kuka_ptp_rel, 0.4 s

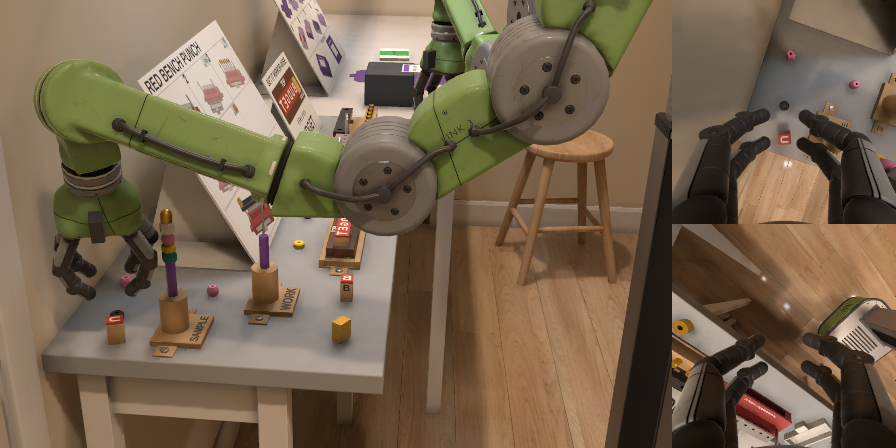R joints 74 -11 49 76 64 -153 -143, 188 -578 76, 0 0 -100, -67 74 0, 41, tips 18 -28 147, 18 29 147, -18 28 147, -18 -28 146. L joints -2 21 21 66 154 127 158, 604 94 76, 9 -33 -94, -96 -26 0, 31, tips 18 23 147, 18 -24 147, -18 -24 147, -18 24 147. Torso joints 702. Base. Camera 275 968 542, 7 -91 -40, -100 -7 0

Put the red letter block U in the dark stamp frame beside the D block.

R: PTP_REL {A1 -0.05, A2 -0.02, A3 0.02, A4 0.01, A5 -0.01, A6 -0.01, A7 0.05}
R: GRIP(40.5)
L: PTP_REL {A1 0.45, A2 -0.85, A3 -1.61, A4 0.57, A5 2.15, A6 -3.82, A7 3.92}
